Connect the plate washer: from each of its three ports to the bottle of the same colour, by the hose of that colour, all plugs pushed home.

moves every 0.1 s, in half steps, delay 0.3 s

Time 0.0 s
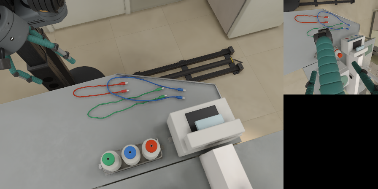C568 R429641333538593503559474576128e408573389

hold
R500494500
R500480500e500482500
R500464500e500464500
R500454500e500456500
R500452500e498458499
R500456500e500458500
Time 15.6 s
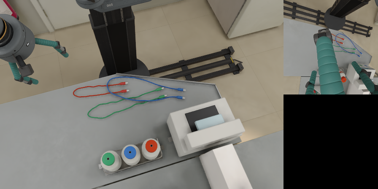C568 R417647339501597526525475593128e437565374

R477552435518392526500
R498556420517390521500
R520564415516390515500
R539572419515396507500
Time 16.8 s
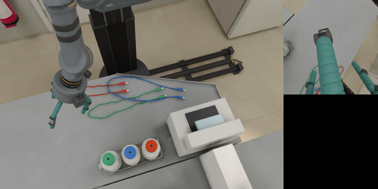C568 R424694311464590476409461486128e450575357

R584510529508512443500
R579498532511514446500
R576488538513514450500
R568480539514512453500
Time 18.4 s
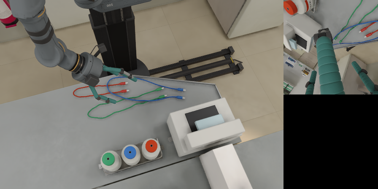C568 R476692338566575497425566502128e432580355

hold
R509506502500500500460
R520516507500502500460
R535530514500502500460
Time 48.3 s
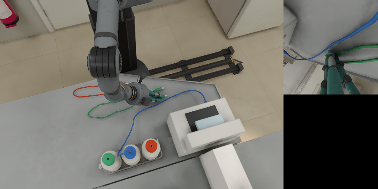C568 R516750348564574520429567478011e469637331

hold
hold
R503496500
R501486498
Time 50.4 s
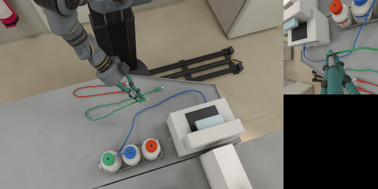C568 R491703328558573464439510422011e447590352

R452474428466492537500
R455482423471492541500
R455492420474494541500
R458498420477494543500
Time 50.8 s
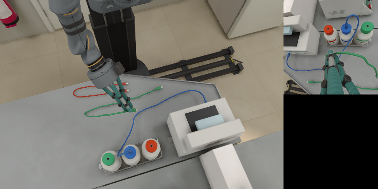C568 R480694314545572448446475420011e454583363

R462504421480494545500
R464508422484494548500
R465514423486496547500
R471520430491496541500
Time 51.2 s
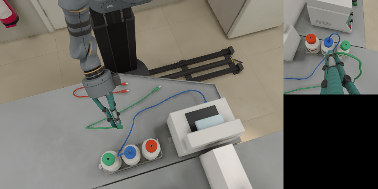C568 R471692297527572436463446424011e461584364

R480526440495498534500
R490528454495498524500
R496528469496500515500
R498522483
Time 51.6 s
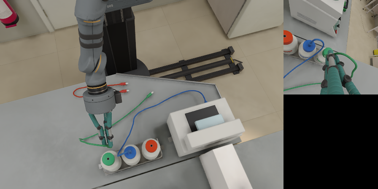C568 R463695281507571430488431429011e470592361

R500516493500500503500
R502508497
hold
hold
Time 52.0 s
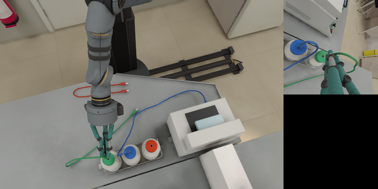C568 R461700274499570428497428431011e473600358

hold
hold
hold
R500504500497500500500
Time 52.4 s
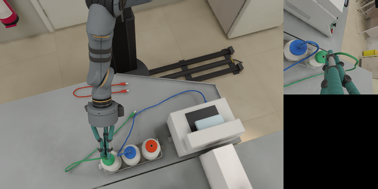C568 R462701273499570428497428430011e473601358

R500508500
R500510500496500502500
R500510500496500502500
R500512500496500502500
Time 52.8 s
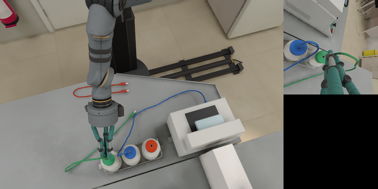C568 R462701273499569428497428431011e474601358

R497510500
R500512500
R500512500
R500514500
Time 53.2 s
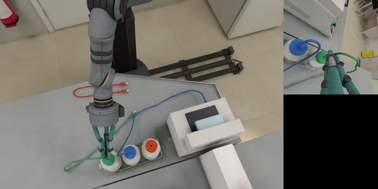C568 R462704273498567426498426433011e474605358

R501516498
R501522498503500500500
R501526498506500499500
R500526500
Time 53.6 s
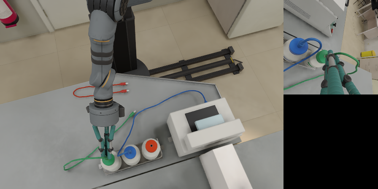C568 R462705274498566425499425434011e473606358

R500502497500500500500
hold
R501502496
hold
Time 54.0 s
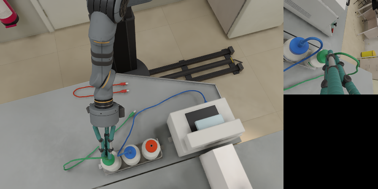C568 R462706274499567425499425433011e473607357

hold
hold
R501520498504502501500
R502536501508502499500
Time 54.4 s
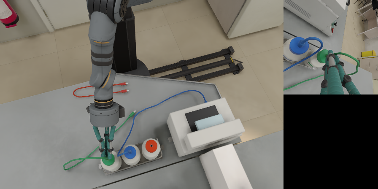C568 R462706274499567426499426433011e473607358

R503548502
R503556502512500497500
R504554501
R504542501511502498500
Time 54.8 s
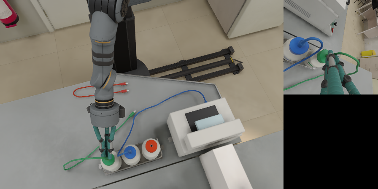C568 R462706274498567426498426433011e474607357

R502520501506500499500
R500496500500500500500
R500490500499500502500
hold
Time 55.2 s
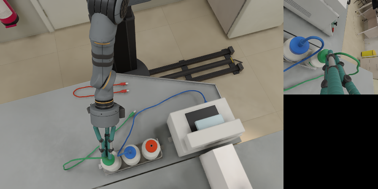C568 R462708274498567426498426433011e473609357

hold
R500496500498500499513
R500500500
R500502500
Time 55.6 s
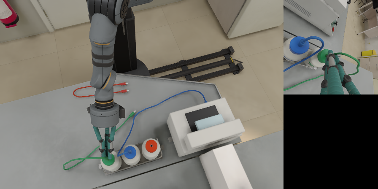C568 R462708274498567426498426433011e474607358

hold
R501500506502500501500
R499492514
R500482530
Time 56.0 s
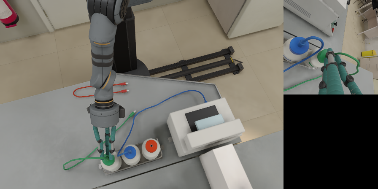C568 R462707274498567426498426433024e473608357

R501478541500500497500
R503478545500500493500
R504484548504500485500
R504498544507500475500
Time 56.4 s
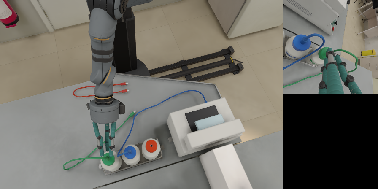C568 R462705278498567426498426433024e474605360

R505514539508500463500
R510528533514500453500
R511538528518500446500
R511542528523500447500
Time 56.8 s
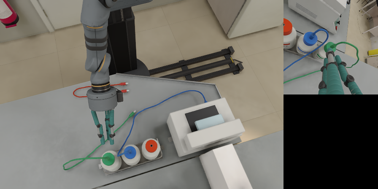C568 R463702288507569428488429431024e470598364

R511542531527500448500
R511540531533502450500
R510540533537502455500
R510540533542502462500
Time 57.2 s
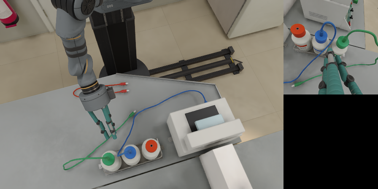C568 R465710294532571437464448423024e453601357

R509540532547502465500
R509540532549502469500
R509540532549504475500
R509540534553506480500
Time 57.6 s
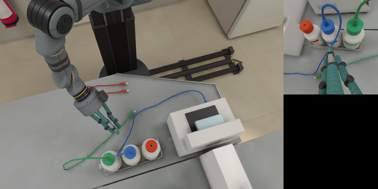C568 R468718301554572457451486414024e438607347

R509540534555506487500
R510540533556506495500
R509540532556506500500
R507540533556506505500
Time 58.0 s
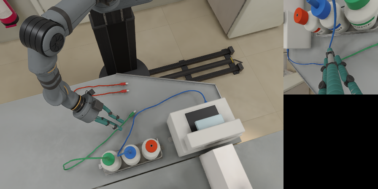C568 R469727308566573483449527418024e430617339

R506540532556506510500
R507536528547506514500
R505530524539506515500
R505520516527506511500
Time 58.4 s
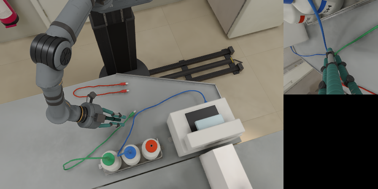C568 R471736315565574513447558438024e432628334

R503512510517504508500
R500506503508502503500
hold
hold
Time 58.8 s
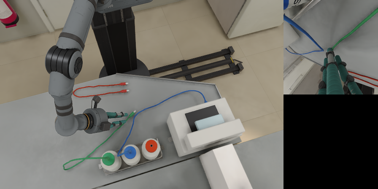C568 R472741320560574530439567457024e437640333

hold
R505506504
R512514507500502500500
R522522511
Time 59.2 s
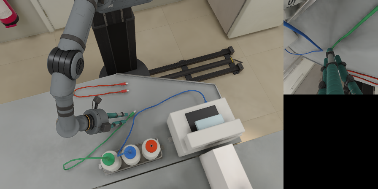C568 R472742320559574531439567458024e438642333

R526526515500504500500
R523528513
R517524508
R510516503
